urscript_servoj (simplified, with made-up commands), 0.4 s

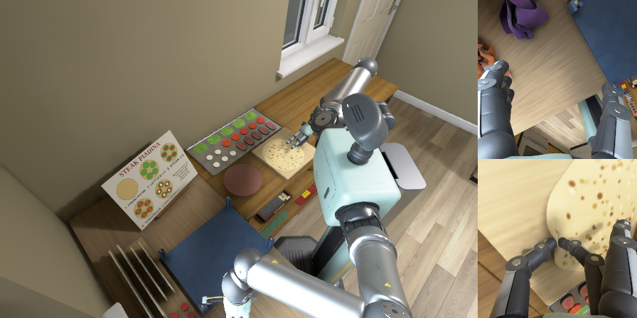R joints 58 135 -130 113 -11 23 33, 52 -550 42, 38 21 -90, 78 44 44, 0, tips 0 -10 146, 23 84 143, 0 8 148, -23 84 143. L joints -24 131 24 117 -66 29 -129, 450 368 296, 0 0 -100, 0 -100 0, 126, tips 0 76 145, 23 -74 147, 0 -74 147, -23 -74 147. Torso joints 802. Base. Camera 457 542 1216, -2 -64 -77, -100 3 1
right: servoj([1.0122, 2.3585, -2.2609, 1.9712, -0.1861, 0.4092, 0.5791])
right: rq_move(255)
right: set_thumb([0.000, -0.010, 0.146])
right: set_index([0.023, 0.084, 0.143])
right: set_middle([0.000, 0.008, 0.148])
right: set_ring([-0.023, 0.084, 0.143])
left: servoj([-0.4269, 2.2792, 0.4274, 2.0429, -1.1588, 0.5095, -2.2564])
left: rq_move(0)
left: set_thumb([0.000, 0.076, 0.145])
left: set_index([0.023, -0.074, 0.147])
left: set_middle([0.000, -0.074, 0.147])
left: set_ring([-0.023, -0.074, 0.147])
set_torso([0.802])
set_base([0.000, 0.000, 0.0000])

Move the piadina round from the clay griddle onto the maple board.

right: servoj([1.0016, 2.3416, -2.2499, 1.9415, -0.1909, 0.4392, 0.5596])
right: set_thumb([0.000, 0.003, 0.139])
right: set_index([0.023, 0.089, 0.140])
right: set_middle([0.000, -0.013, 0.137])
right: set_ring([-0.023, 0.089, 0.140])
left: servoj([-0.4275, 2.2801, 0.4280, 2.0432, -1.1585, 0.5093, -2.2553])
set_base([0.000, 0.000, 0.0001])
